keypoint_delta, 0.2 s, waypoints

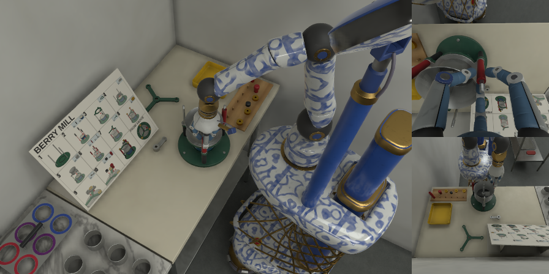R 4 1062 740, -5 100 1, -86 -4 -50, 22, tips 0 -17 146, 15 10 146, -18 11 146. Base. Camera 1222, 0 82 58, 100 -1 0

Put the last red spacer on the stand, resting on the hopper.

R500500500504500502496500497t500497501i502500500m501499500 B500500500
